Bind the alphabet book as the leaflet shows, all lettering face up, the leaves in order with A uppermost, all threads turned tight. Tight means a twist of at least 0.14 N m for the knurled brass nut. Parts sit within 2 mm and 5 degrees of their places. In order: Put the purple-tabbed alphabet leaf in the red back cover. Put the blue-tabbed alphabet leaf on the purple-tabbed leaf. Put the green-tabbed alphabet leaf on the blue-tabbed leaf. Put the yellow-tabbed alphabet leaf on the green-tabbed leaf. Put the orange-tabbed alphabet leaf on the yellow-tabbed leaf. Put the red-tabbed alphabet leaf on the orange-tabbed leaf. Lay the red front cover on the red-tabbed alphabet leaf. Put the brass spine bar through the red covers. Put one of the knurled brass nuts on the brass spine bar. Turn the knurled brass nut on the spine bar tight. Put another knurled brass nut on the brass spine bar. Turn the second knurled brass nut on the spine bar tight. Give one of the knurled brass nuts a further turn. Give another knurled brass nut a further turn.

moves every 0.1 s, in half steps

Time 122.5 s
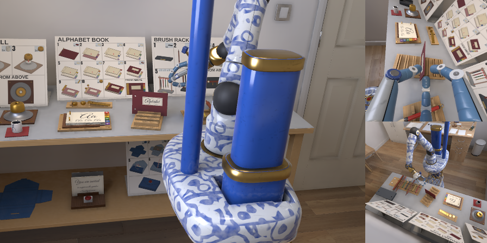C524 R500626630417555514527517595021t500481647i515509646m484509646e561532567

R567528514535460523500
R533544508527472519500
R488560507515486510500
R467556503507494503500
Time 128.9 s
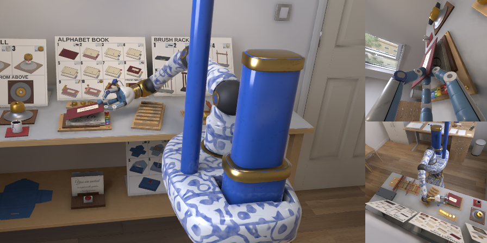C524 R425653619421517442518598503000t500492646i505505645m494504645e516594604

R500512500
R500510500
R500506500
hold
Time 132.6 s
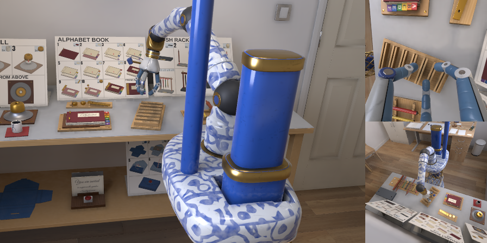C524 R468646647483597483515520597040t500472646i524514647m476514647e513557589

R546516533532466490500
R533512524524476493500
R521508515516484495500
R512504509508492498500
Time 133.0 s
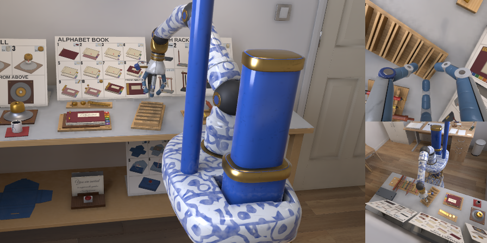C524 R476649652489599498497502600040t500472646i524514647m476514647e515553587

R505502504503496498500
hold
R500500500
hold
hold
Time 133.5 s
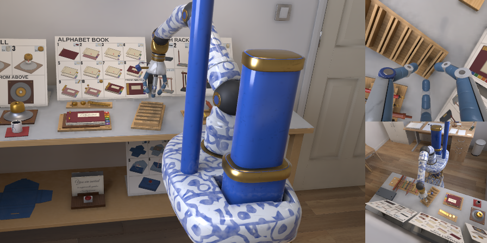C524 R477650653490600499495500600040t500472646i524514647m476514647e515553587

hold
B502506500
B505517500
B508529500
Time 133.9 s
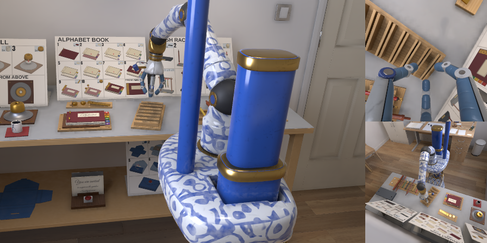C524 R472650653490599499495501600040t500472646i524514647m476514647e511553587

B511539500
B513547500
B515554500
R499500498 B516558500
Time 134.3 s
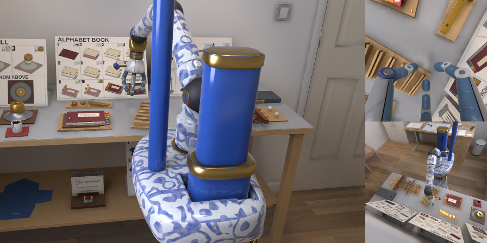C524 R450649654490599499495500600040t500472646i524514647m476514647e491553587

B516558500
B516556501
B514552501
B512545500
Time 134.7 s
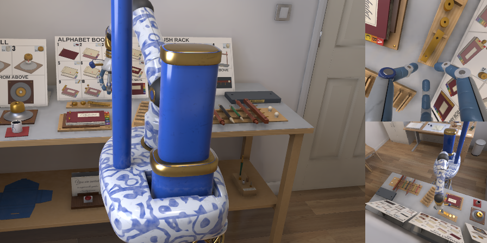C524 R426650654490600499495501600040t500472646i524514647m476514647e466553588

B510535500
B507523500
B503511500
hold
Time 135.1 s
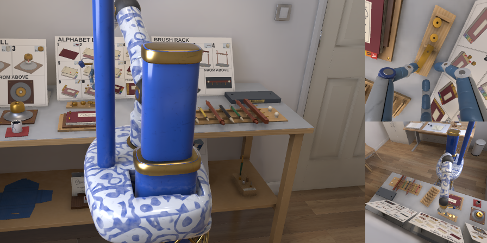C524 R417650655490600499495501600040t500472646i524514647m476514647e455553588

hold
hold
hold
hold
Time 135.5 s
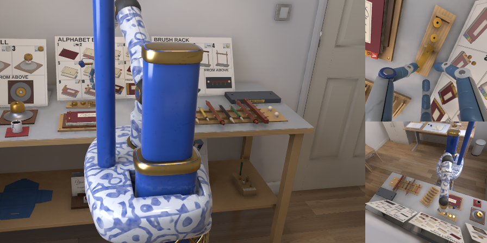C524 R417650655490600499495501600040t500472646i524514647m476514647e455553588

R499516498
R498536497499500503500
R499552494500498504500
R499556494500498504500
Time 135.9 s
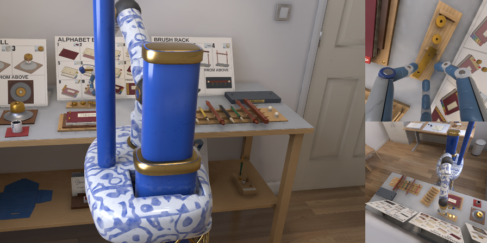C524 R417658654488599499495501600040t500472646i524514647m476514647e455555590

R498546497
R496534498501500502500
R497518499
hold
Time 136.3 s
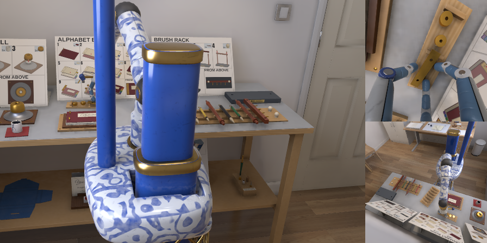C524 R416664654487599499495500600040t500472646i524514647m476514646e455558592

hold
Rt500502500i498499500m502499500
Rt500504500i496498500m504498500
hold
Rt500504500i496497500m504498500
Rt500504500i496497500m504498500
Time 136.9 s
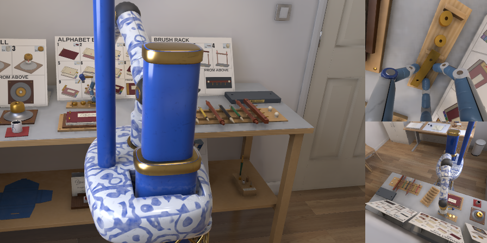C524 R416664654487599499495500600032t500476646i521512647m479512646e455558592

Rt500504500i496497500m504498500
Rt500504500i495498500m504498500
Rt500499500i495497500m504497500
Ri495497500m504497500
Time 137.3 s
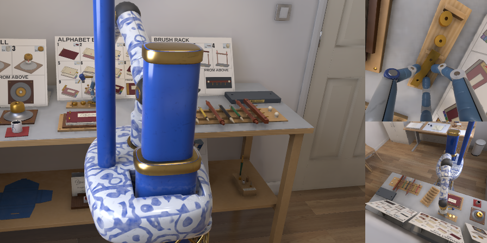C524 R416664654487599499495500600025t500478647i517510647m483511647e455558592

Ri495496500m505497500
Ri494496500m505497500
Ri494496499m505496500
Ri494495499m505496499
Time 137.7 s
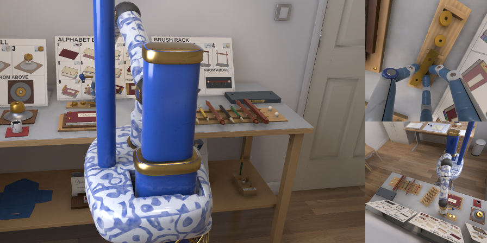C524 R416664654487599499495500600020t500476647i512508648m487508648e455558592

Ri493495499m506496499
Rm506496499
Ri494495498m506496499
Ri495496498m506496499
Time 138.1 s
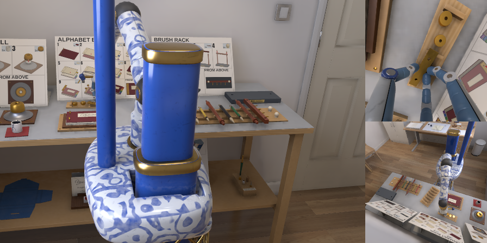C524 R416664654487599499495500600014t500475647i507506648m492506648e455558592

Rt500506498i492494495m506495496
Rt500508497i491493494m507494494
Rt500509497i491493494m507494494
hold
Rm507495496
hold
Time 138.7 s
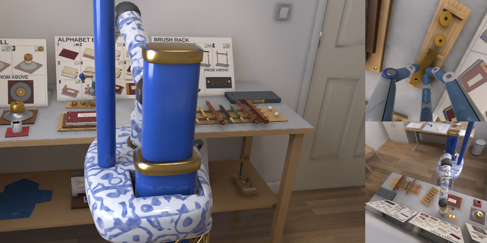C524 R416664654487599499495500600010t500477647i505504647m493505646e455558592

R500500500
R500486500
R500466500i492494495
R500440500t500505498i491495495m509496495
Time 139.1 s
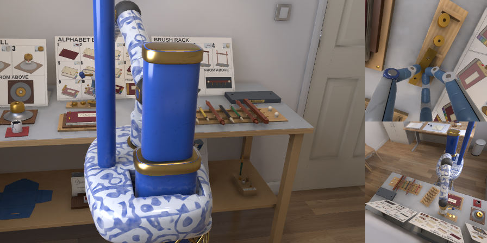C524 R416661654487599499495500600007t500479646i505503646m493503646e455556591

R500420496500504500500t500506498i490494494m510495495
R495422475499522498500t500507497i489494493m511495494
R487438452496540498500t500508497i487493492m512494493
R484464438495552496500t500509496m513494492
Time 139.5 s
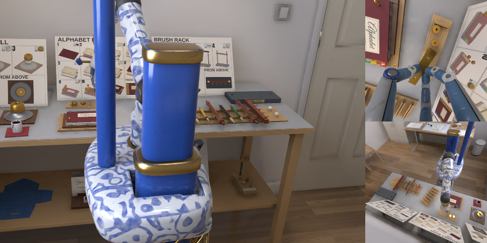C524 R415647650488599500505500600007t500479646i505503647m494503646e455547583

R482486436495556496500t500510496i485492491m513493492
R481496434495558496500t500511495i484491489m514493490
R482498431495558496500t500512495m515492490
R482500431495558496500i483491488m516492489
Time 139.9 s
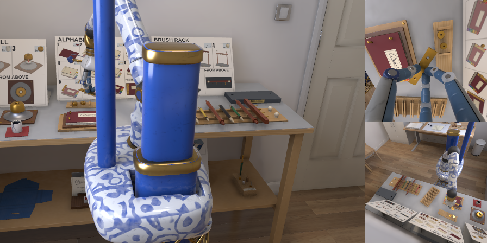C524 R411644634491600502550503587006t500479646i505502647m494502646e451540572

R481500434495558496500
R481498434495558496500
R482498431493558497500
R483500433493556497500
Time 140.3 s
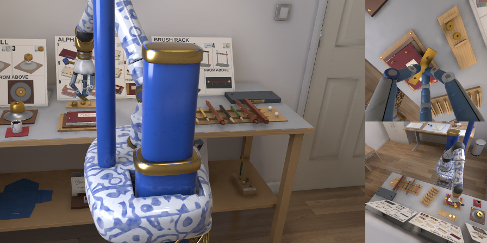C524 R407643620494600501582504558006t500479646i505502647m494502646e448536562

R482504436495556496500
R484514442495550496500
R487524452496540498500
R493530474499524498500
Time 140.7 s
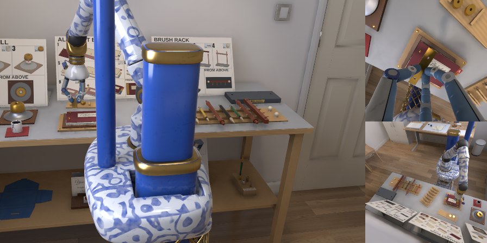C524 R404646608497600500597503525006t500479646i505502647m494502646e444534555

R498528492499508498500
R500520500
R501510502
hold
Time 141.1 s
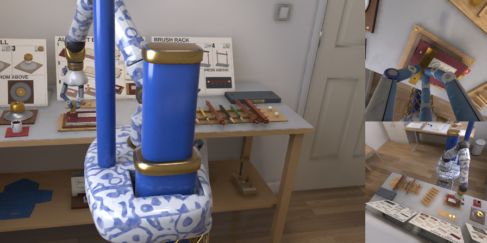C524 R403651607498600499598503521006t500479646i505502647m494502646e442536556

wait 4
R499498498
hold
hold
R500500500
hold
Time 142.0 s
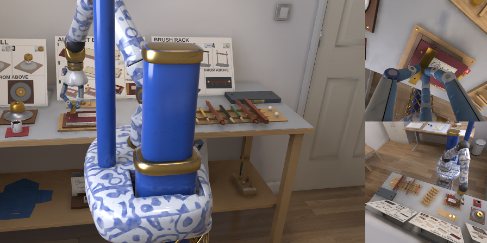C524 R403651606497600499598503521006t500479646i505502647m494502646e442536556

R497500499
R488508496499498503500
R480516493500498504500
R483518494500498504500
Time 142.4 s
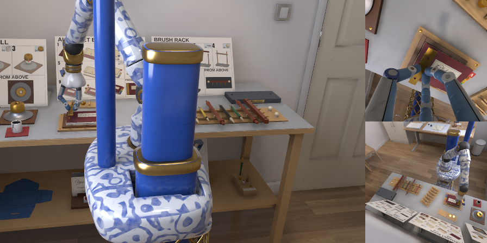C524 R400653605496600499597504522006t500479646i505502647m494502646e441537556

R491518496
R497516499
R499512498
R500506500
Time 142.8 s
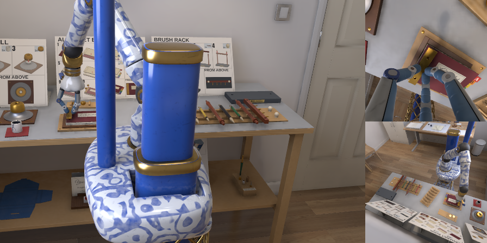C524 R399656605495600499597505522006t500479646i505502646m494502646e439538557

R500506500
hold
hold
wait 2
R500508500
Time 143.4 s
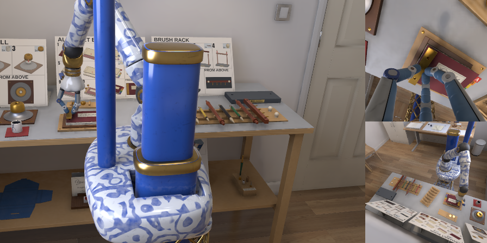C524 R399656605494600499597506522006t500479646i505502646m494502646e439539557

R500510500500498500500
R502514499
R502516499
R502516499
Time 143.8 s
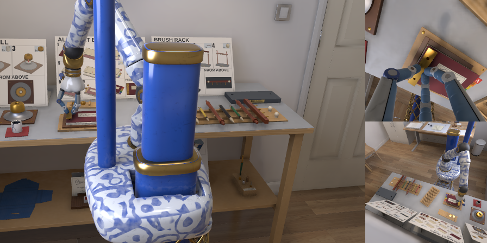C524 R399657605494600499597506523005t500479646i504501646m494501645e439539558

hold
R499516498
hold
hold
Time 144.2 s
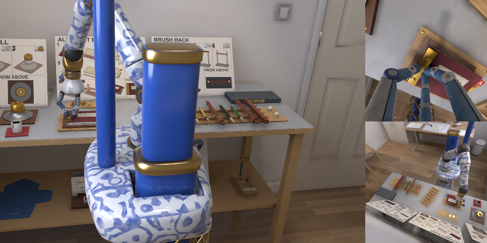C524 R399659605494600499597506523005t500479647i504501646m494501645e438540558

R502500499
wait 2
Ri484492489
Rt500509496i492497494m508498494
Rt500502498i506505499m495505499
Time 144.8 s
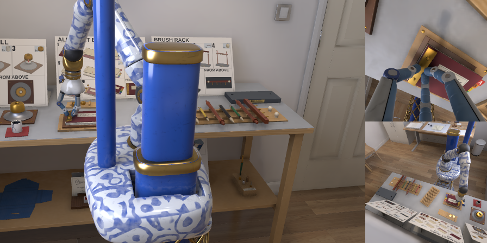C524 R399659605494600499597506523006t500479647i504501646m494501645e438540558

Rt500497500i516511501m486511501
Rt500496501i517510502m485510502
Rt500495501i513508502
hold
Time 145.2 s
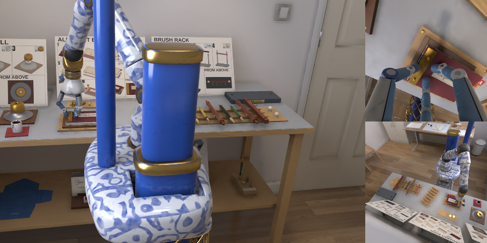C524 R400659605494600499597506523030t500476647i519511647m481511646e438540558

Rt500499500
R500498500
R500494500
R500488500
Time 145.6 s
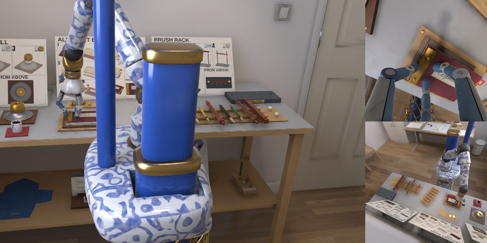C524 R399659605494600499597506523034t500475647i521513647m478512647e439539558

R500484500
R500484500
R499482503499496498500
R499480505501488497500
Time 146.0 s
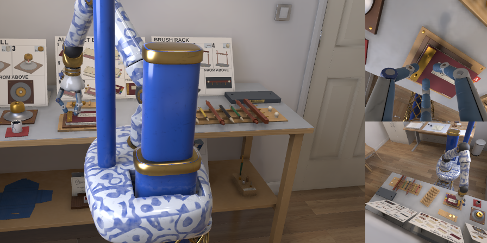C524 R399656605495600499597506523034t500475647i521513647m478512647e440538557

R499480510502474496500
R500478512502458496500
R499476514501446495500
R500476519501440495500
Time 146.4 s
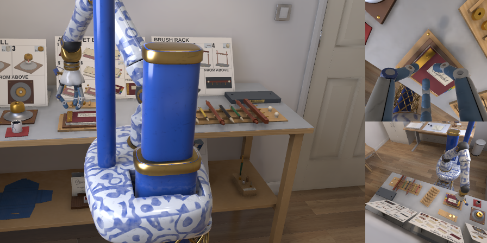C524 R399651607497600499589503546034t500475647i521513647m478512647e441537558

R500484523500434496500
R501492532501430497500
R499496540500426500500
R500498542500422500500
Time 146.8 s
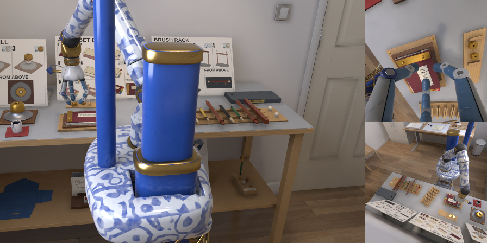C524 R399648613500600500556500583034t500475647i521513647m478512647e443539563

R500498542500418500500
R500500542500414500500
R498500543500412500500
R500500542500410500500
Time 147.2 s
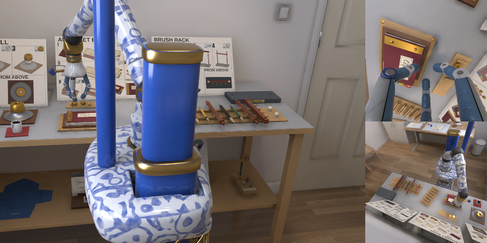C524 R399648623500600500489501599034t500475647i521513647m478512647e446543571

R499500540500410500500
R499500540500410500500
R500500542500410500500
R500500542500410500500
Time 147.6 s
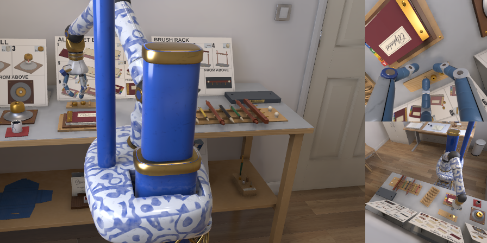C524 R399648632500600500430500571034t500475647i521513647m478512647e448548579

R500500542500410500500
R499500540500412500500
R499500540500416500500
R498502539500420500500
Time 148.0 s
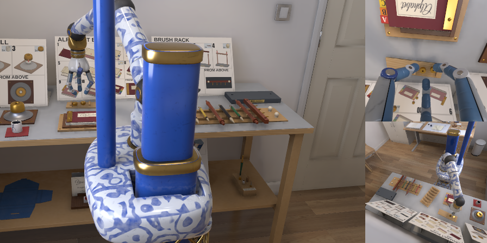C524 R399648641500600500401500514034t500475647i521513647m478512647e451554587

R499508533500424500500
R499514526500428500500
R500514523500432500500
R499514522500438500500
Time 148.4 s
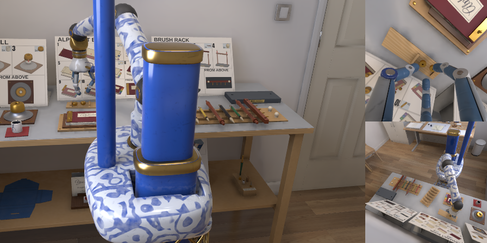C524 R399650647500600499408500461034t500475647i521513647m478512647e452561592

R499514517500446500500
R500514512500452500500
R499512505500468500500
R501512502500486500500
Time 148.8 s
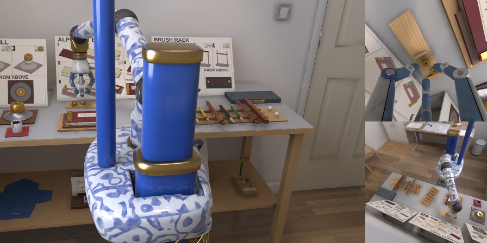C524 R399653650500600499425500433034t500475647i521513647m478512647e452565595

R500512500
R500510500
R500508500
hold
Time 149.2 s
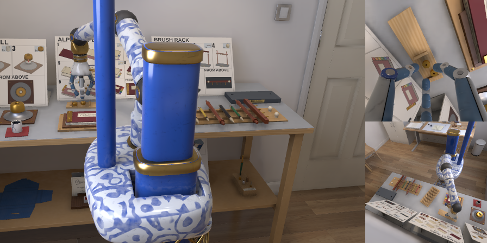C524 R399655650500600499428500431034t500475647i521513647m478512647e452566596

hold
hold
R500500500500498500500
hold
hold
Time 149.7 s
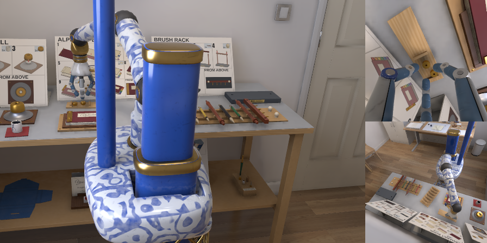C524 R399656650500600499428500431034t500475647i521513647m478512647e452566596

hold
R501500497e510502505
Re525512518
R500500500e536524525
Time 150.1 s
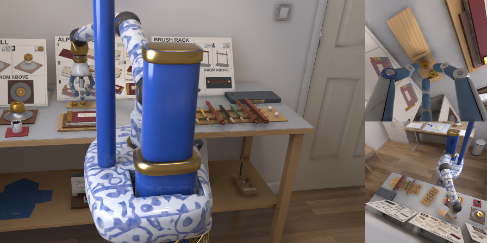C524 R399656650500600499428500431034t500475647i521513647m478512647e455567597

Re538532528
Re536538529
Re535544528
R499500498e532548525
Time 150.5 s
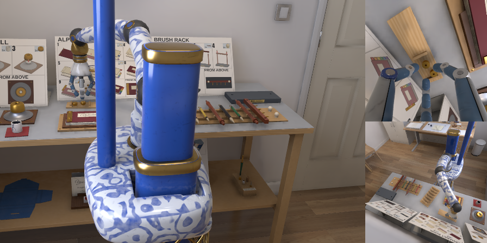C524 R399656650500600499428500431034t500475647i521513647m478512647e462575604

Re528552523
R497500499e521554520
R498502501502500499500e519560516
Re515564514
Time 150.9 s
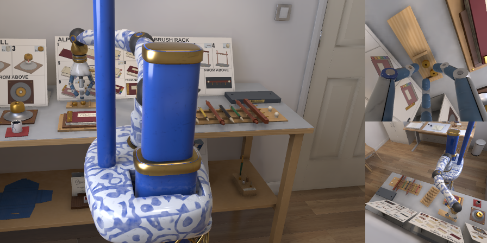C524 R399656650500600500428500431034t500475647i521513647m478512647e467587608

R499500498e511566510
R500500500500500500500e506556506
Re499532503
hold
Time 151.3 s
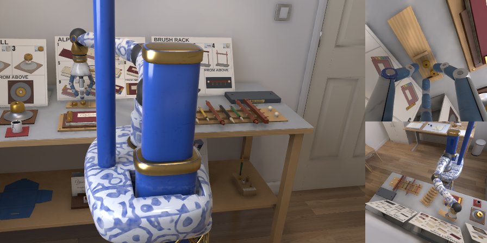C524 R399656650500600499428500431034t500475647i521513647m478512647e468598610

hold
hold
R502514499501500502500t500501499i499499499m502499499
R505530501t500501500i499499500m501500500
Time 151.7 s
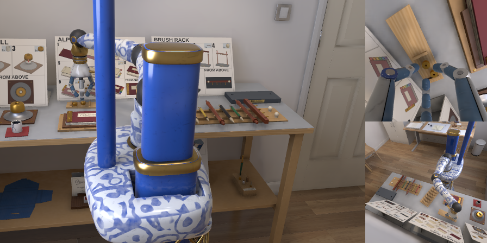C524 R399658650500600500428500431033t500475646i521512646m479512646e469598610

R505534501t500501500
R500530500
R500516500
hold
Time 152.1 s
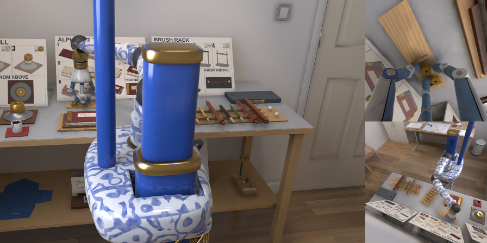C524 R399663650500600500428500431032t500476646i521512647m479512647e470601610

hold
R500500500t500505500i496497500m504497500
hold
Ri496498500m504497500
Rt500503499i495497498m505497498
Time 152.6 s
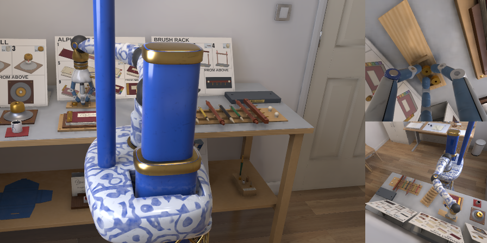C524 R399663650500600500428500431024t500481646i517510647m482510647e470601610

Rt500501500i499500500m502499500
hold
hold
R497500499
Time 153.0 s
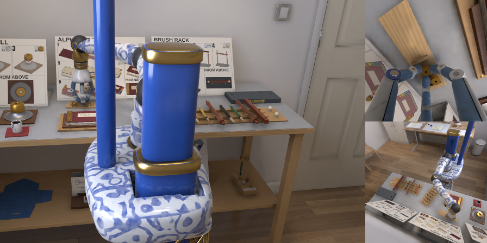C524 R399663650500600500428500431021t500482646i516509647m484509647e470601610

R495500499
hold
R497498499t500494500i505503500m495503500
Rt500493500i506503500m494504500
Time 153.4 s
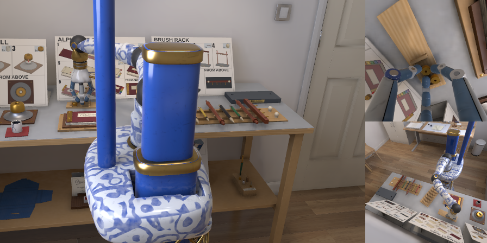C524 R398663650500600500428500431025t500479646i518510647m483510647e469601610

Rt500494500
Rm497502500
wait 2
R500502500
R500506500
